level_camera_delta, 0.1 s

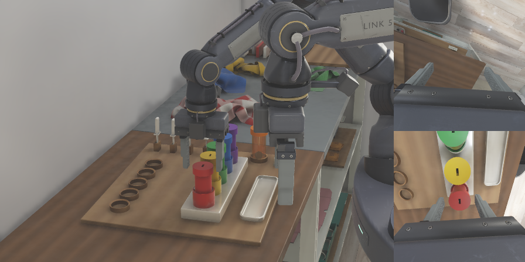R -2 618 1333, 0 100 0, 96 0 -27, 65. L 119 433 880, 0 100 0, -7 0 -100, 110. Base. Camera 758, -1 37 93, 100 2 0

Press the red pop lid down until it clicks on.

R501488500 L500500500500500500500 B500500500
